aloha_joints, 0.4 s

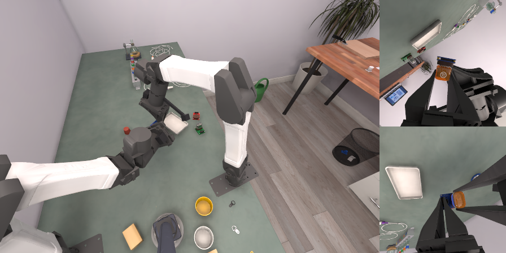R joints 28 12 90 63 79 -10, 355 -115 123, 12 29 -95, -65 75 14, 5. L joints 67 8 132 -36 111 -48, 328 -93 132, 69 -69 -23, 55 30 78, 30. Camera -91 -33 640, 57 -27 -78, -43 -90 0
[1.166, 0.144, 2.310, -0.635, 1.941, -0.834, 0.40, 0.486, 0.216, 1.572, 1.102, 1.374, -0.180, 0.07]

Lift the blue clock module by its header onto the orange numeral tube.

[1.172, 0.144, 2.272, -0.565, 1.963, -0.809, 0.27, 0.485, 0.216, 1.572, 1.102, 1.376, -0.172, 0.00]
